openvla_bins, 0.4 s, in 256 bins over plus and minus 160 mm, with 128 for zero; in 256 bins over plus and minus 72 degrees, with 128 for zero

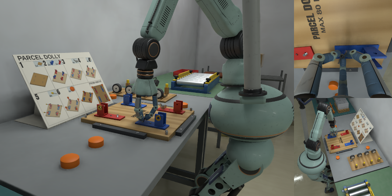R -14 70 830, -5 96 28, 50 27 -82, 11, tips 0 -15 147, 11 6 146, -11 6 146. Base. Camera 1114, 2 -97 -24

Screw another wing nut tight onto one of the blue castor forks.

128 130 128 128 128 128 0 128 128 128 128 128 128 128 128 128 128 128 128
